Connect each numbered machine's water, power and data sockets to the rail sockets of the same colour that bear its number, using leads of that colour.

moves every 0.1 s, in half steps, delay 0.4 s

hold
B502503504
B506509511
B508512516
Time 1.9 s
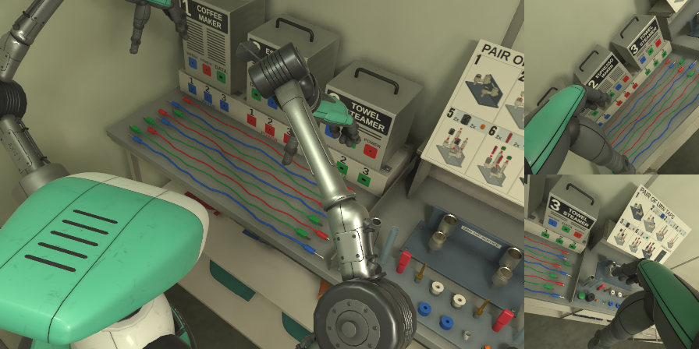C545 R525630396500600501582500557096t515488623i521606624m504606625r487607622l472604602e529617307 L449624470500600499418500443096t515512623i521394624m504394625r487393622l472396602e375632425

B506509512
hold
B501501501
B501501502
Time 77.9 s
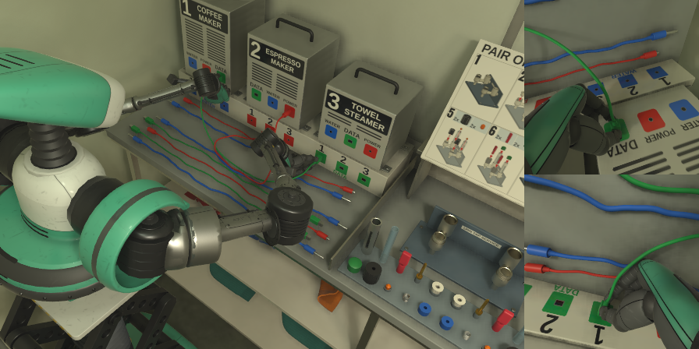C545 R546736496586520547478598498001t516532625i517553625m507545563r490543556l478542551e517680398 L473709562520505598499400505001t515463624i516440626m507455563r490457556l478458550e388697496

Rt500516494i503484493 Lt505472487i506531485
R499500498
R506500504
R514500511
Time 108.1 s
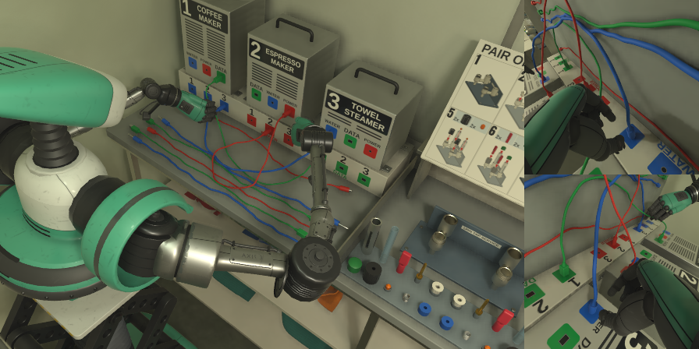C545 R546702488563540567422536552013t515527624i515566625m506543574r490540566l479540559e525678364 L466727547553541574433467566013t515473624i515434625m506457574r490459566l478461560e358714486

R475486470499534507500 L474462464493464499500e503520479
R475488470501536506500 L473462466493464499500e512522479
R478494468501536506500 L475460470495462498500
R482504466502536508500 L473460475495462498500
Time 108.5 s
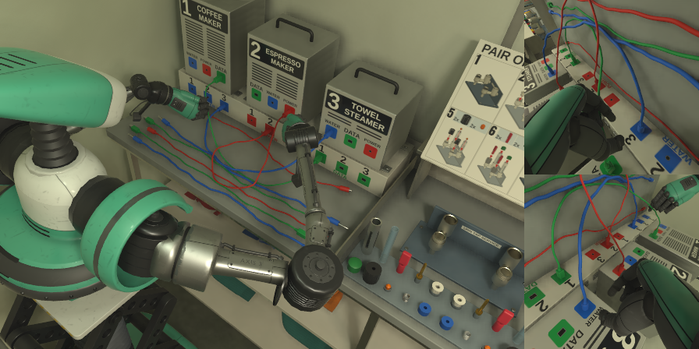C545 R540696481570542558428534561013t515527624i515566625m506543574r490540566l479540559e525675357 L460719540543543580425468558013t515473624i515434625m506457574r490459566l478461560e351714484

R487512467502536508500 L471458485495462498500
R488516466501536506500 L468458497495464498500
R489516468501536506500 L469460506493466499500
R491516471499534507500 L471462509493468499500
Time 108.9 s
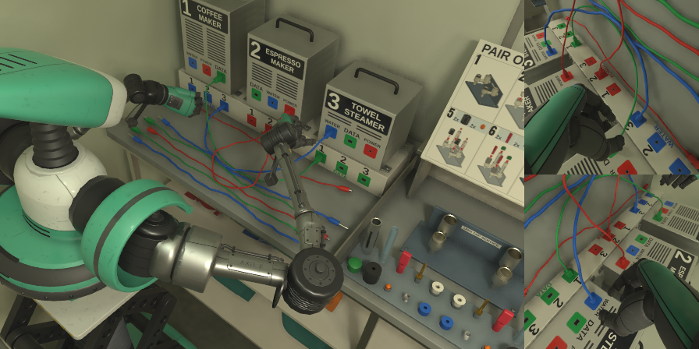C545 R536694474580545540444530577013t515527624i515566625m506543574r490540566l479540559e525675356 L454711533522546586412471538013t515473624i515434625m506457574r490459566l478461560e353718480

R494512478500526504500 L479470508496474500500
R495508485499516503500 L485480505497482499500
R498504492499508503500
hold
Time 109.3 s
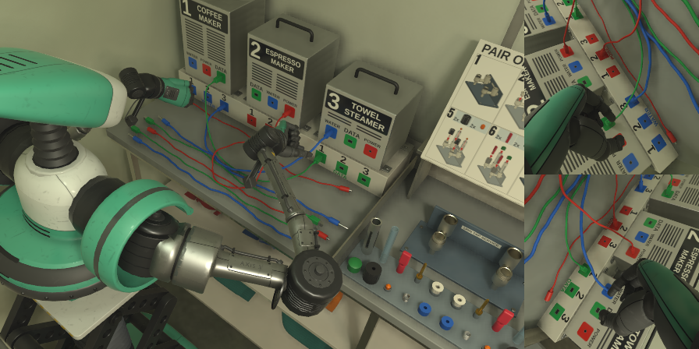C545 R533698466585549519464527589013t515527624i515566625m506543574r490540566l479540559e525677356 L446703533501550587405474516013t515473624i515434625m506457574r490459566l478461560e358719480

R500500500 L500500500
hold
B501501500
B505508500
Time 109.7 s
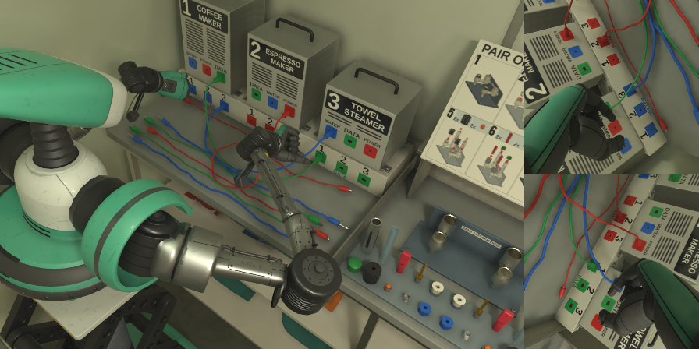C545 R533699463585551510473526593013t515527624i515566625m506543574r490540566l479540559e525678358 L443700534492552585403475506013t515473624i515434625m506457574r490459566l478461560e361718482

B512520500
B518531500
R493500512499500498500 B519531500
R494500511 B513521500
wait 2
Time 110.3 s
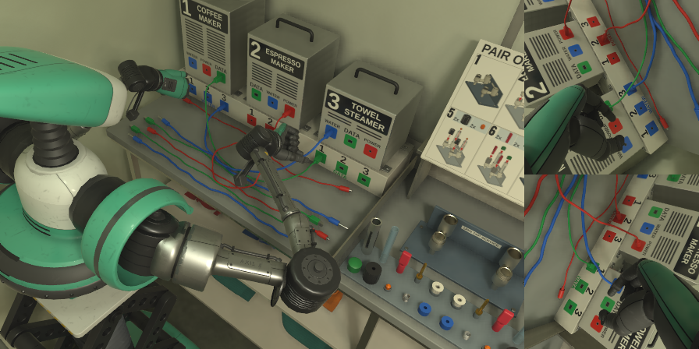C545 R532699465585552511473525593013t515527624i515566625m506543574r490540566l479540559e523678361 L443699536492551586404474506013t515473624i515434625m506457574r490459566l478461560e360718486

hold
hold
hold
hold
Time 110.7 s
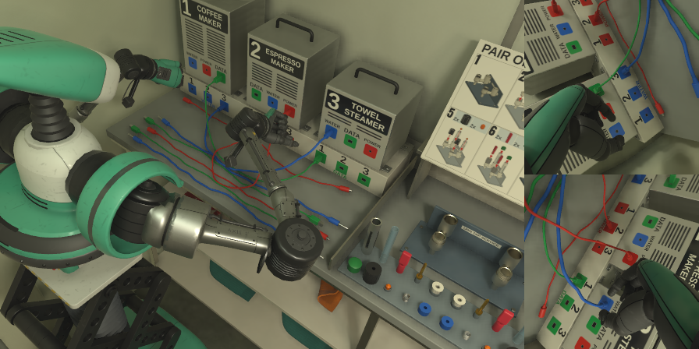C545 R527700479586551510473527592013t515527624i515566625m506543574r490540566l479540559e519678372 L437701550492553585403475507013t515473624i515434625m506457574r490459566l478461560e356718496

hold
hold
hold
hold
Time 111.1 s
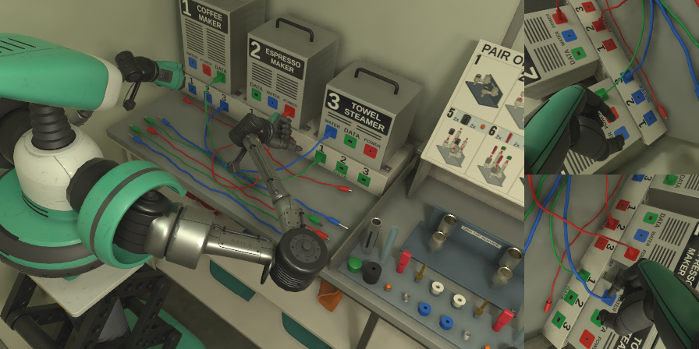C545 R528699475585551511473526593013t515527624i515566625m506543574r490540566l479540559e520678370 L439699546492552585404474506013t515473624i515434625m506457574r490459566l478461560e357718495

R508506494501504502500 L490510507499494498500
R520514482504510503500 L479524512499488494500
R539524460508518503500 L466542516498480490500
R551532445511524504500 L457554522499472487500
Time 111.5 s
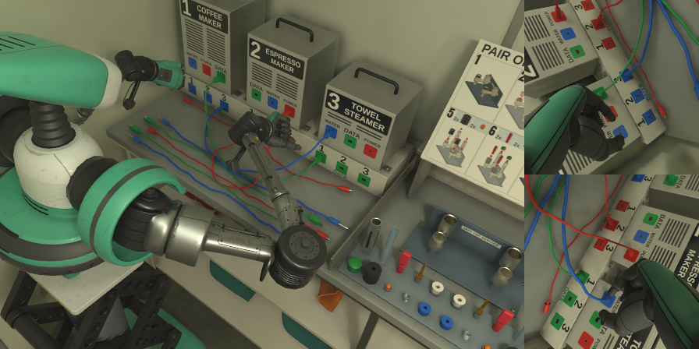C545 R528699476585551511473526593013t515527624i515566625m506543574r490540566l479540559e520678371 L439699547492552585404474506013t515473624i515434625m506457574r490459566l478461560e357718495

R561538438511526506500 L470558536499466487500
R567542440511528506500 L493556547498464486500
R569544459511530506500 L523550562497464484500
R570546485512530507500 L542546571497464484500
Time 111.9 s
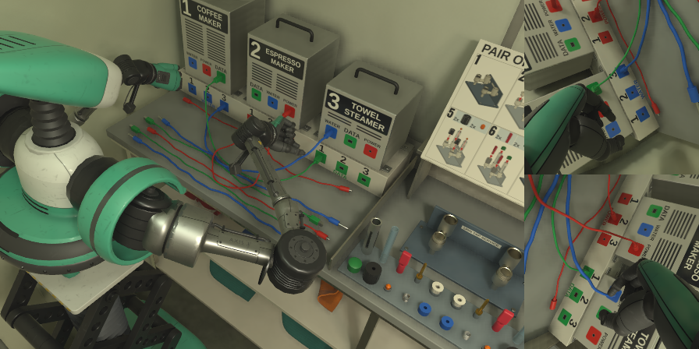C545 R532702472585552506479523595013t515527624i515566625m506543574r490540566l479540559e519678366 L435704549487553584402478499013t515473624i515434625m506457574r490459566l478461560e353720492

R570544518512530507500 L551548571498466486500
R570544545511528506500 L553554566498466486500
R561550560511528506500 L547560558498468486500
R555556560513528505500e500546584 L542562551498472486500
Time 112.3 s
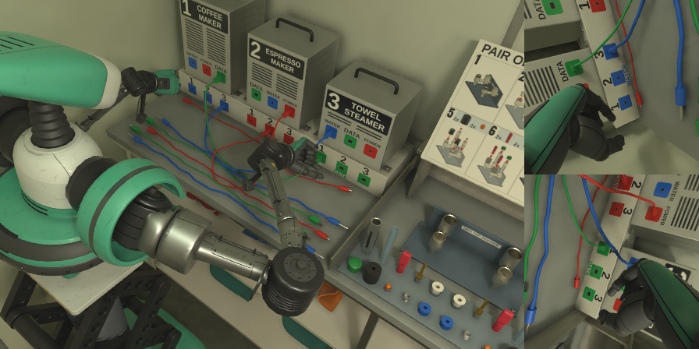C545 R545710460583555494497514599013t515527624i515566625m506543574r490540566l479540559e517676356 L432716558473557578404488475013t515473624i515434625m506457574r490459566l478461560e355723487

R545564554511526504500e495540578 L533552537499480489500
R537564547510520502500 L524536524e526490508
R525552535507512501500 L511516510501496497500e507492510
R515534522504506500500 L502504504
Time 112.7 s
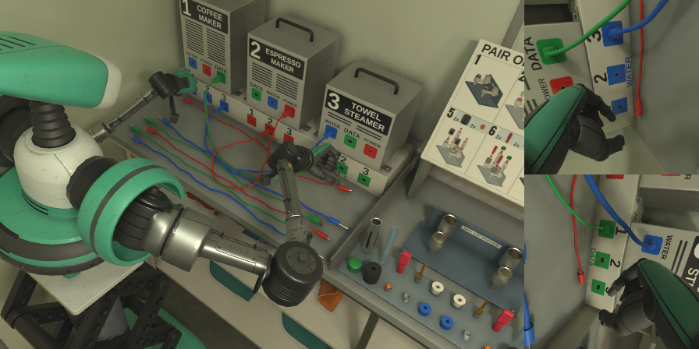C545 R559720466577561482517506598013t515527624i515566625m506543574r490540566l479540559e517684367 L441727571460562568412496452013t515473624i515434625m506457574r490459566l478461560e371723488

R506512513
R502504504
hold
hold
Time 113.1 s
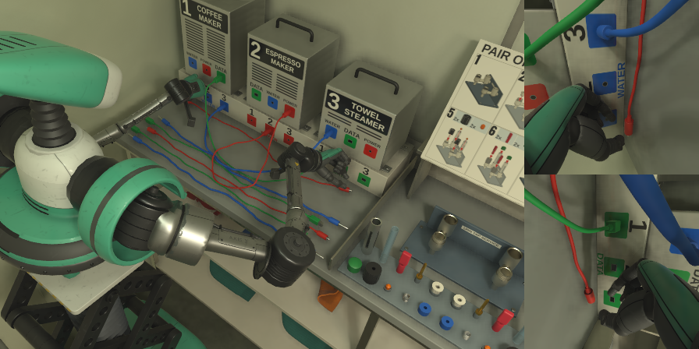C545 R567734475572564475532501595013t515527624i515566625m506543574r490540566l479540559e516692381 L446736577457564563417500444013t515473624i515434625m506457574r490459566l478461560e377721489

R497506499500502500500 L499508503
R496514495500504500500 L499516503
R496520497 L499522503
R499522498 L500522500500498500500
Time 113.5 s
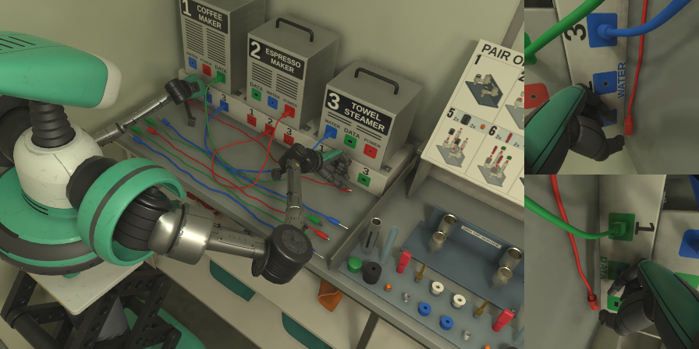C545 R568735477572564475533500594013t515527624i515566625m506543574r490540566l479540559e515693383 L446735577457564563417500444013t515473624i515434625m506457574r490459566l478461560e377721489

R500522500 L500520500
R500516500 L500516500
R500508500 L500510500
hold
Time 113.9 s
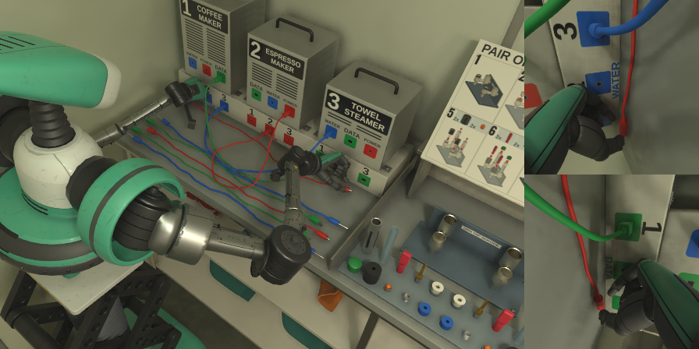C545 R568738476572564474534500594013t515527624i515566625m506543574r490540566l479540559e515694383 L446739577457564563417500444013t515473624i515434625m506457574r490459566l478461560e377721489

Lm499499500
Lm500499500
Rt501502500i500498500 Lt501498500i500502500
Rt501504500i501496500 Lt500495500i500504500
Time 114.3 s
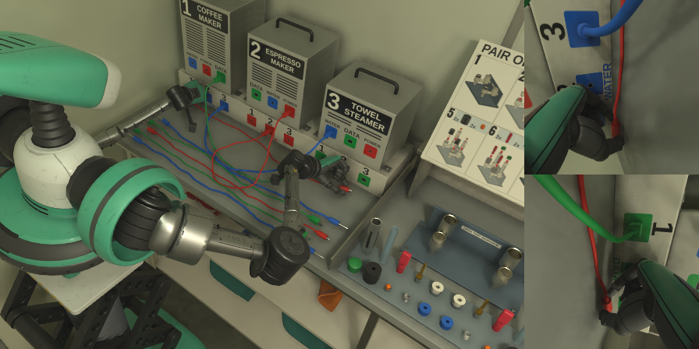C545 R568741476572564474534500594012t514527624i515566625m506543574r490540566l479540559e514695383 L446741577457564563418500443012t515473624i515434625m506457574r490459566l478461560e377721488

Rt501505500
Ri500495500 Lt501495500i501505500
Rt500504500i500495500 Lt501496500i501505500
Rt500504500i500494500 Lt501496500i501506500
Rt500504500i501494500 Lt500496500i501506500
Rt501500500i500496499 Lt500495498i501508497l501500499
Rt501506498i502491497m500500499r500500499 Lt501488496i502514495m500500497r500500497l501500497
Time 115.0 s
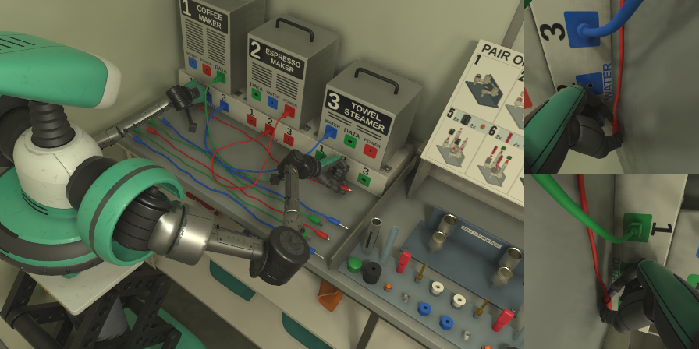C545 R568741476572564474534500594007t515531624i515564626m506543574r490540566l479540559e514695383 L446741577457564563418500443007t515468624i515436626m507456574r490459566l478461560e377721488

Rt502514495i503485494m500500497r500500497l500500498 Lt502482493i503518492
R501500497t502519493i503481493 L498500501m500500497r500500497l501500497
R498492496i503482493m500500497r500500497l501500497 L496490497t503481493m500500497r500500497l501500497
R495478494t501515495i503484494m500500497r500500497 L495478494i503517494m500500497
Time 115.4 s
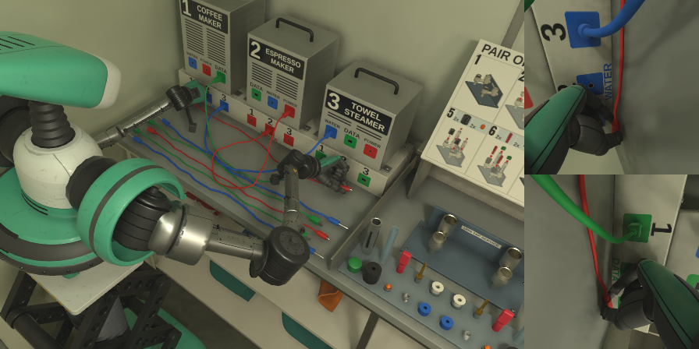C545 R568741476572564474534500594004t515533625i515561626m506543574r490540566l479540559e514695383 L446741577457564563418501443003t515466625i515439626m507456574r490459566l479461560e377721488

R491460491t501509497i502490496m500500497r500500497l501500498 L495460489t502487496i502512497m500500497r500500497l500500498
R488450488t500508498i501492498m500500497r500500497l500500498 L493450486t501492498i501507498m500500497r500500497l500500498
R488454488t501508498m500500497r500500497l500500498 L493454486m500500497l500500498
R491468491m500500497l500500498 L493466490t502492498m500500497r500499498l500499498
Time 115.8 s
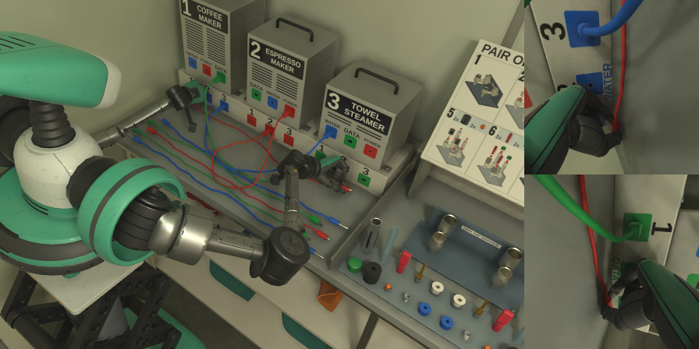C545 R567741476572564474534500594001t515535624i516559626m506544571r490540563l479540557e514695383 L446741577456564563418500443002t515465624i516441625m507456570r490460562l479461556e376722488

R496484495i501491497m500500497r500501498l500501498 L496482497m500500497
R499494498
R500498500m500501498r500501498l500501499 Lt501491497m500499498r499499499l500499499
hold
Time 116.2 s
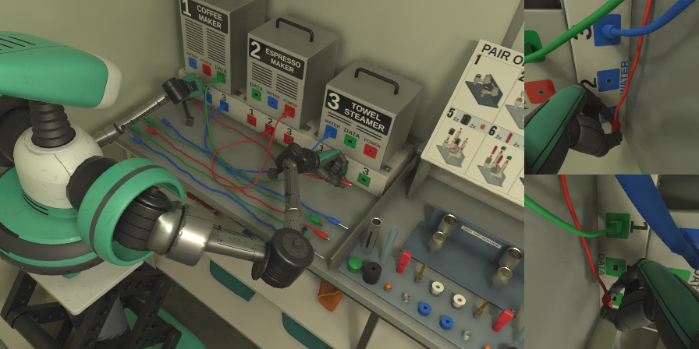C545 R565732474572564474534500594002t515534624i516560626m506544567r490540560l479540554e515692380 L444732575457564563418500443003t514466624i516440625m507456566r491460559l479461553e376721489

hold
Rm500500499r499502499l500501499 Lr500499499l500499500
R492498493498500501500 L493496490499500503500
R481494478495500503500 L481492474495500504500
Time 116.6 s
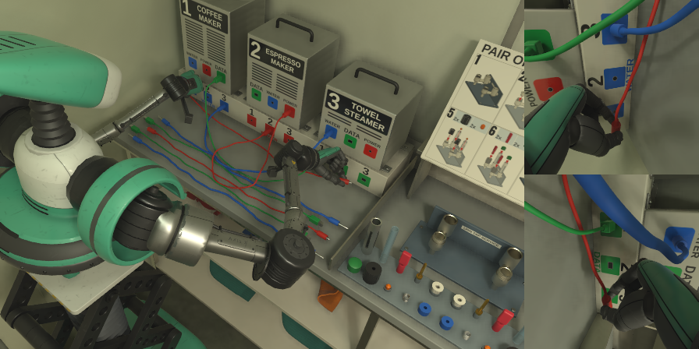C545 R565730473572564474534500594003t515534624i516559626m506544564r490541558l479541552e516691379 L444730574456564563418500443003t515466624i516440625m507456563r490459557l479459552e376721489

R466488456492500506500 L462488452492500506500
R449482438487500510500 L446482432487500510500
R439478427485500511500t501510497e506468446 L437478422485500511500t502489497i502510497r500499500
R437480422484502512500t501512496i502489496 L435478418484500512500t502487496i502512496
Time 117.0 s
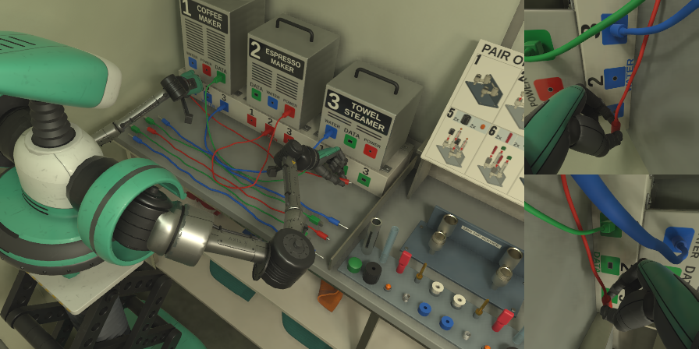C545 R564730473572564473534500594003t515534624i516559626m506545563r490542556l478542551e516691379 L444730574456564563418500443003t515466624i516440625m507455563r490458556l478458551e375721489

R437484422484502514500t501513496i502487496 L435484418484498514500t502486496i502513496
R437490422483502515500t501515495i502485495 L434488416484498514500t502484495i502515495
R436492420483500515500t501516494i503483493 L434492416484498514500t503483494i503517494
R435492418484500512500t501518494i503481493 L432492417483498515500t502482493i503518493
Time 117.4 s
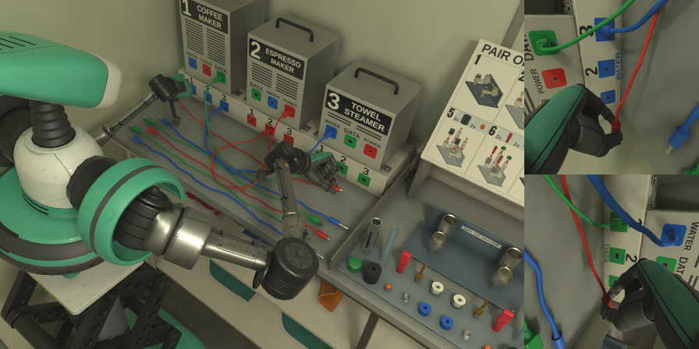C545 R555727462568566469534509594003t515534624i516559626m506545563r490543556l478542551e517687370 L434727561453566558418491444003t515466624i516440625m507455563r490457556l478458551e369725485

R433494419484502512500 L432494417483498515500
R434494421483502515500 L434494416484498512500
R443494430484502514500 L440494424485500511500
R456494443487502510500 L452496441487500510500e490512465
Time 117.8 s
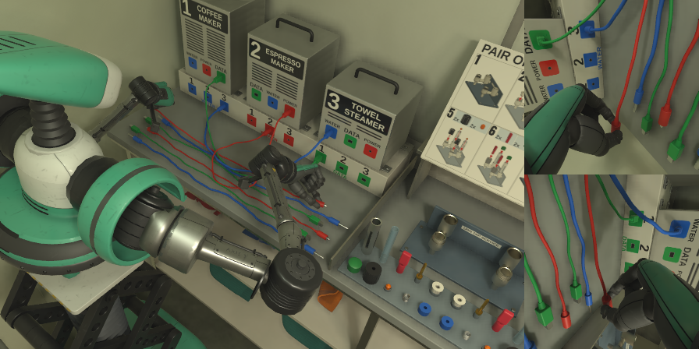C545 R542725445562568461532522592002t515535624i516559626m506545563r490543556l478542551e516681358 L420725544447567551419478446002t515465624i516440626m507455562r490457556l478458551e360728479

R467496471492498506500 L471496463491500509500e512516459
R476496505497494504500 L494496487495504504500e519510475
R473494537500486500500t502515495i503484494 L512492507499512503500t503485495i503515495
R464490565502478499500t501509497i502490496 L525490521499522503500t502491497i502510497r500500499l500500499
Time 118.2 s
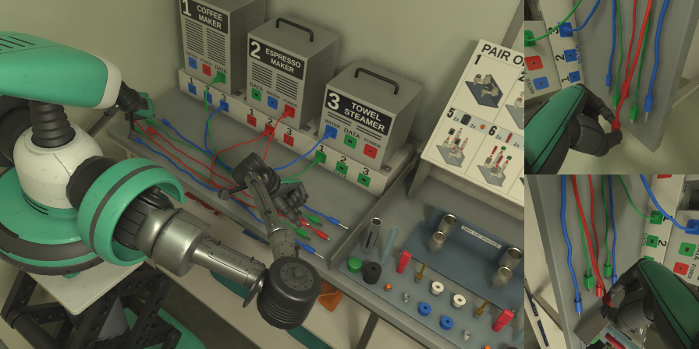C545 R529723429556569454530535589002t515535624i516559626m506545563r490543556l478542551e514673348 L407723527442568544421466449002t515465624i516440625m507455562r490457556l478458551e353730474

R453486584502472499500t501507498i502491497e519548573 L532484527501528502500t502493498i501508498
R449484593504468498500i501491497 L538482529501532502500t501491497i500509497
R447484594505466497500 L540482528501534502500t501489496i501511496
R449486593505466497500 L540482528501534502500t501487496i502513496
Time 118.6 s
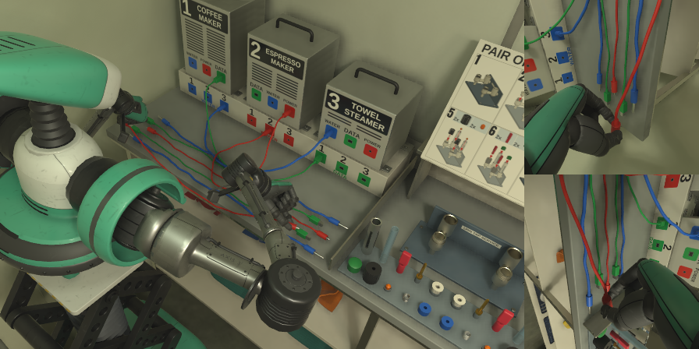C545 R523722429557569455525538589002t515535624i516559626m506545563r490543556l478542551e514673349 L404722523441567544420461453002t515465624i516440625m507455562r490457556l478458551e355732469

R449484593504468498500t501509497 L538480529501534502500t502485495i503514495
R449484593504468498500t501511496i502489496 L538480529503534501500t502483494i503516494
R447484594505466497500t501513496i502487496 L538482529501534502500t502482494i503518493
R447486594505466497500t502515495i503485495 L538482529500534500500
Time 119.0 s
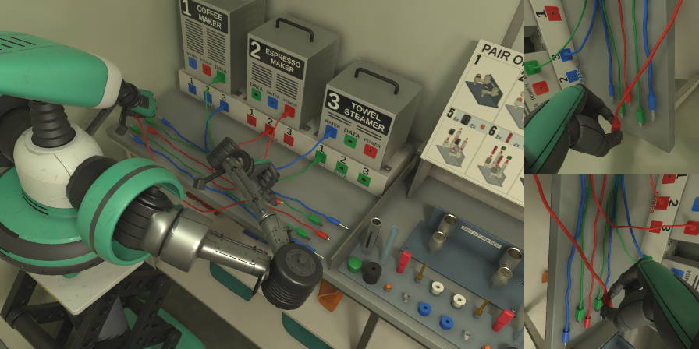C545 R513720447566569469506536593003t515534624i516559626m506545563r490543556l478542551e517683365 L412719529451566557413460471003t515465624i516440625m507455562r490457555l478458550e358730475

R449484593505466497500t502516495i503483494 L537480531500534500500
R449484593506466499500t502518494i503481493e488502572 L539480530503536501500
R449484593506466499500e486496569 L539480530503536501500
R450486592504466500500 L536482530501534502500
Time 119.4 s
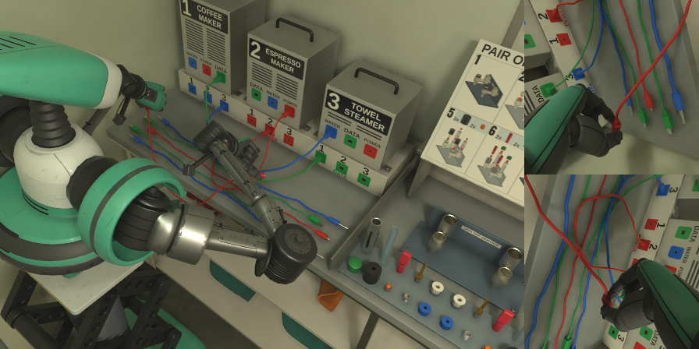C545 R503717467572568487485534593002t515535624i516559626m506545563r490543556l478542551e516690382 L421715535465565567409458493002t515465624i516440625m507455562r490457555l478458550e360728481

R452486591504468498500 L536482530500534500500
R452488591505468497500 L536482530501534502500
R463500590506466499500 L539480530501534502500
R483516585504466500500 L539480530501534502500e524478527
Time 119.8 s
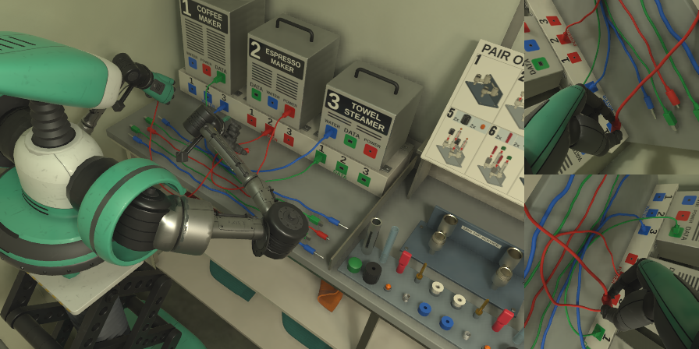C545 R492714487574567506464531588002t515535624i516559626m506545563r490543556l478542551e514691398 L429711542482564575411457515002t515465624i516440625m507455562r490457555l478458550e363724487

R507536581504468500500 L539482530500536500500e523478525
R524550575506468499500 L537482531502536499500e521476526
R531556567506472499500 L536488534503534501500t503484494i502516494
R533554555504480500500 L532496536501532502500t503486495i501514495
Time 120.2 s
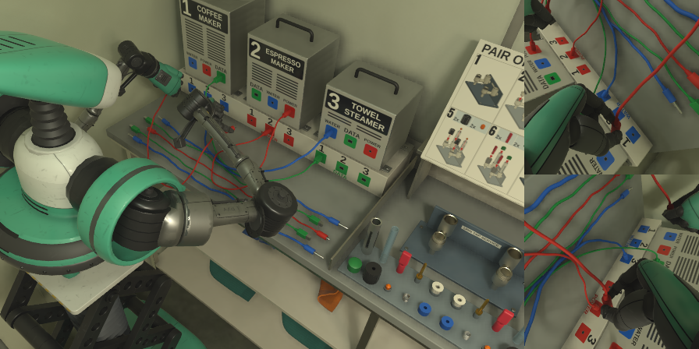C545 R482712507571566525445530578002t515535624i516559626m506545563r490543556l478542551e509690411 L438707548499563577417456535002t515465624i516440625m507455562r490457555l478458550e367720493

R532548545503488501500 L530504535501528502500t503491497i501508497
R530542535503492501500 L525510535500524500500t502489497i501510497
R527536529 L525514535500516500500t501492498i501508498
R526534527 L524514533500510500500
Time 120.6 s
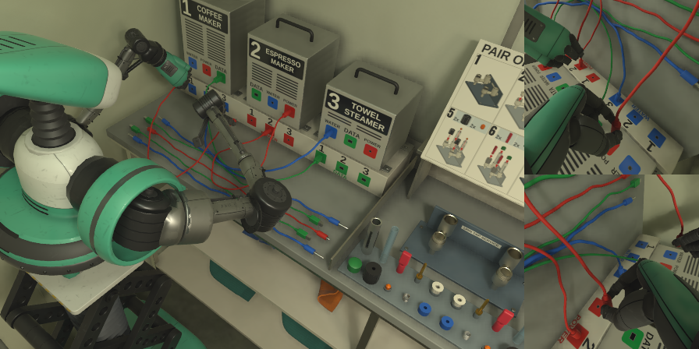C545 R485720523565564541430529565002t515535624i516559626m506545563r490543556l478542551e506691415 L446704555518562576429455554002t515465624i516440625m507455562r490457555l478458550e371715498

R522528523500498500500t501512496i502487495 L523512525
R517520517t501507498i502491497 L515508517t501490497i501510497
R507510510 L509504509t501491497i501508497
Ll501500501
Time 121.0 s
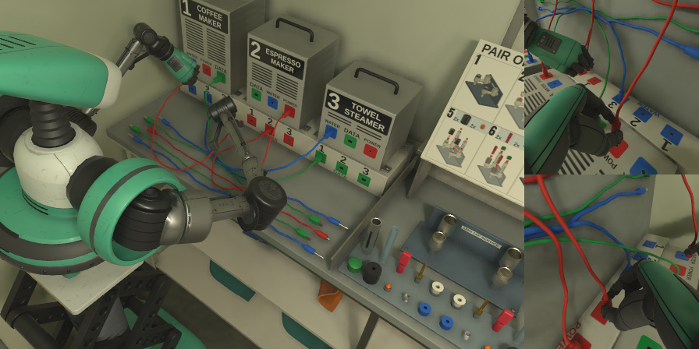C545 R490729532562564546426528561002t515535624i516559626m506545563r490543556l478542551e504693417 L452706562530563572440454565003t516465624i515440626m507455562r490457555l478458550e374710502

Ri501491497
L499498498502500499500
R502498499
hold
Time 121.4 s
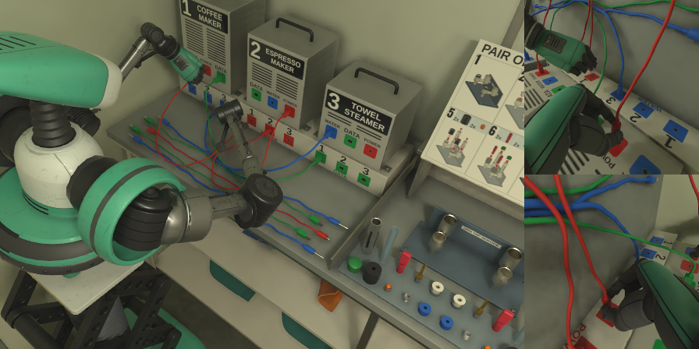C545 R494734536561564546425528560003t515534624i516559626m506545563r490543556l478542551e502693419 L456708567531563571441454566003t516465624i516440626m507455562r490457555l478458550e376708504

R504498503 L500500504498500501500
R507498510501502502500 L505498511495502504500
R509498515 L509496515494502505500
R509500515501502502500 L509496515
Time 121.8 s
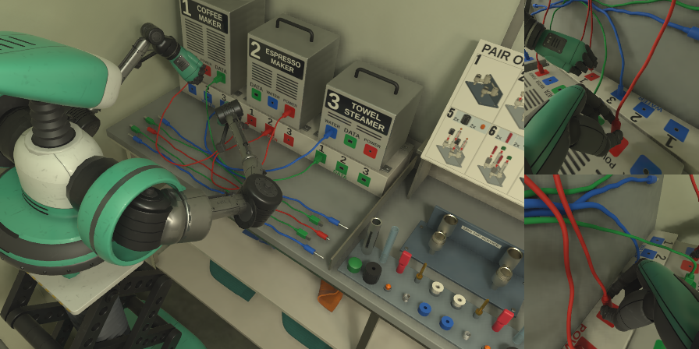C545 R494734536561564547425528560003t515534624i516559626m506545563r490543556l478542551e502693419 L456708566531562572441454566003t516465624i516440625m507455562r490457556l478458551e376708504

R509500514 L509498514
R510498511500502500500 L508498512498500501500
R509498509 L507500510500500500500t500492498
R509498509t500510497 L509498509
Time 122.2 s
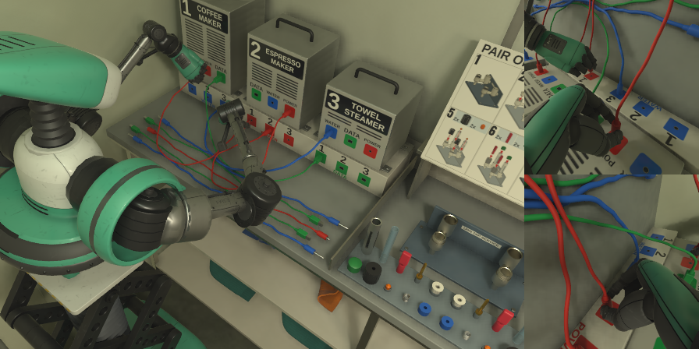C545 R495734537561564546425527561003t515534624i516559626m506545563r490543556l478542551e501693421 L457708568531565570442454568003t516465624i516440625m507455562r490457556l478458551e378705505

R509500509506498495500t500511496i501489496 L506502508506504493500t500491497i502510497
R507504506515494489500t500513496i502487496 L503504507513510485500t500489497i502511497
R507508501522492481500t500515495i502485495 L498508505518514478500t499488496i502513496
R506508499527492478500t500517494i503484494 L497506504521516475500t499486495i502515495
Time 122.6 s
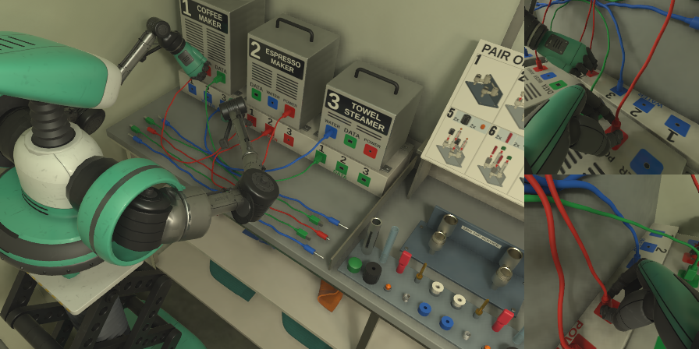C545 R497734540561565546426527562003t516534624i516559625m506545563r490543556l478542551e500692423 L459708571530566569443455568003t516465624i516440625m507455562r490457556l478458551e380703506

R505506497527492478500t500518493i503482493 L497506504522516476500t499485495i502517494e470538474
R504506498526492479500 L499506503518516478500t500483494i503519493
R504504500519492484500 L501502502514512482500
R504500500509496491500 L501500502t499483494
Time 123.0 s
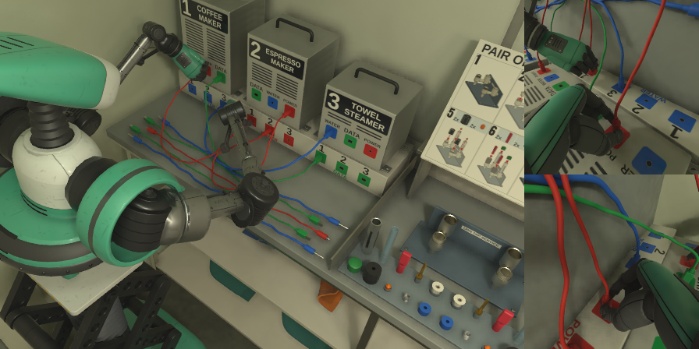C545 R497734540564556553426527561002t517535624i516559626m506545563r490543556l478542551e500695420 L459708571540558572443455568002t517464624i516439625m507455562r490457556l478458551e377707505

R505498502
L504498503502500499500
hold
hold
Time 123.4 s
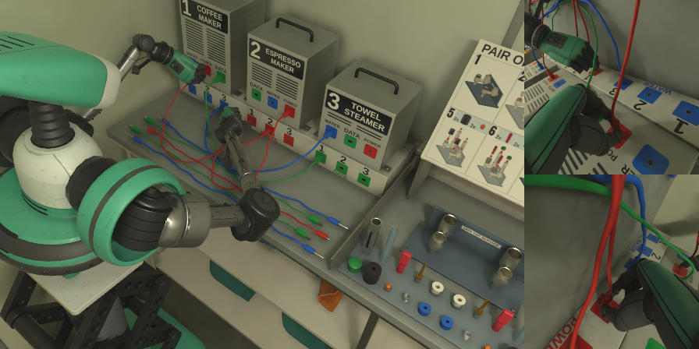C545 R497735540567538564426527562002t517535624i516559626m506545563r490543556l478542551e501700414 L458709571554542573443455568002t517464624i516440625m507455562r490457556l478458551e371713500

R506494504495500504500t499517494i503481493 L506496504496498506500
R510490506489500510500t500525490i504474488 L509492505490496511500t500476489i505526488
R515492508490496507500t501527488i505472486 L511492508489500510500t500473488i505528487
R516496510495494503500i504471486 L512496512494504505500i506529487
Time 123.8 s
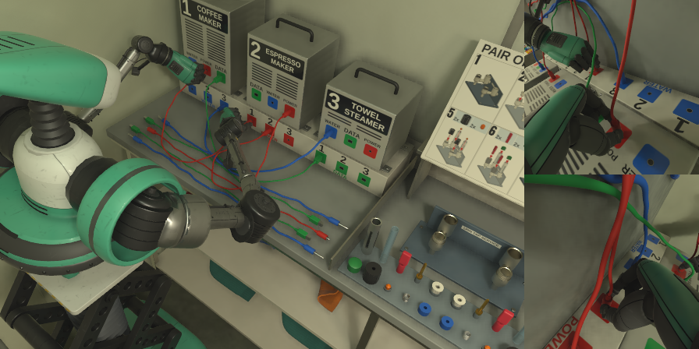C545 R497735540567537565426527561002t517535624i516559626m506545563r490543556l478542551e500701414 L458709571555540573443455568002t517464624i516440625m507455562r490457556l478458551e371714500

R516498510498496501500
Rt500527488 L509500509500502500500i505529486
Lt499474488
hold
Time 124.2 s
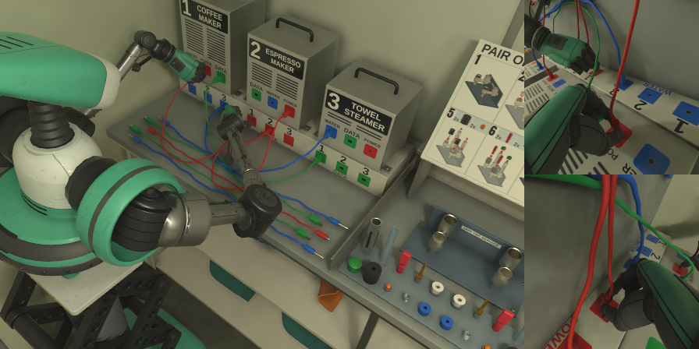C545 R497734540564543563424527559001t517536624i517559625m506545563r490543556l478542551e502697416 L459708571552547571445455570001t517463624i516440625m507455562r490457556l478458551e373710502

hold
R509500505506496495500t499518493i503481492 L503502505506506493500t499482493i503520492
R503500501512492492500t500504499i501495499 L499502503508512489500t500496499i501505499
R503502501510494493500t500499500i500501500 L499502503506510490500t500501500i499500500
